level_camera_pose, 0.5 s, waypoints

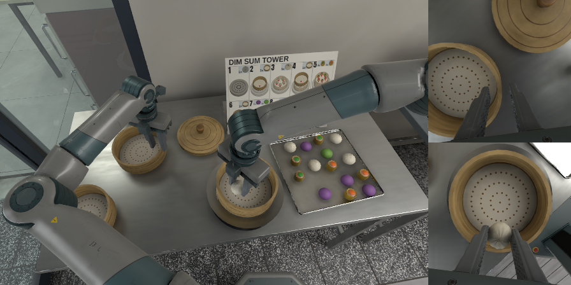R 65 643 295, 1 100 -1, 69 -1 -72, 38. L -206 705 481, 1 100 0, 95 -1 -31, 34. Base. Camera 802, -1 82 57, 100 1 0
R516661324501600499569499428038 L449676370501600500595499469034 B500500500

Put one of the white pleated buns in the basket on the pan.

R515664323500600500570500428037 L449676370500600500595500469034
